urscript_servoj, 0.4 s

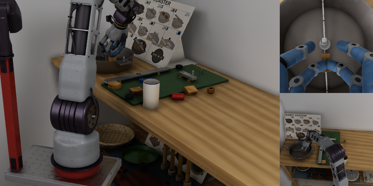R joints 4 13 106 32 49 12, 874 65 72, 29 38 -88, 82 -57 3, 34, tips 18 -25 146, 18 25 147, -18 6 144, -18 -4 143. Torso joints 173. Camera -901 -531 656, 89 23 -38, 26 -97 2
servoj([0.0621, 0.2291, 1.8423, 0.5551, 0.8539, 0.2169])
rq_move(186)
set_thumb([0.018, -0.025, 0.146])
set_index([0.018, 0.025, 0.147])
set_middle([-0.018, 0.006, 0.144])
set_ring([-0.018, -0.004, 0.143])
set_torso([0.173])

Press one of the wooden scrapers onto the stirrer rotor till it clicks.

servoj([0.0697, 0.2241, 1.8354, 0.5669, 0.8758, 0.2094])
rq_move(185)
set_thumb([0.018, -0.026, 0.147])
set_index([0.018, 0.024, 0.146])
set_middle([-0.018, 0.001, 0.142])
set_ring([-0.018, -0.001, 0.142])
